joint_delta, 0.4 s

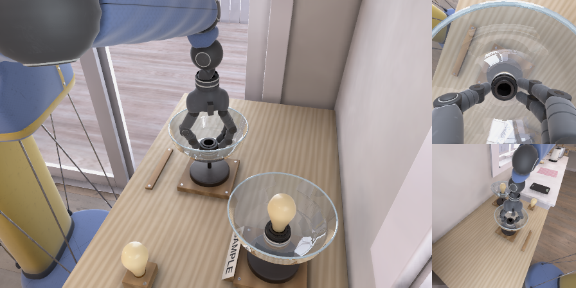R joints 109 34 -113 117 -72 9 157, 665 -133 141, -1 0 -100, 97 26 -1, 50, tips 0 -37 177, 15 35 178, -15 36 178. Torso joints 724. Base. Camera 743 -850 713, -6 78 -63, 100 7 -1

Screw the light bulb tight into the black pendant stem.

R502500502501498502501508t500494500i500506500m500506500 B500500500
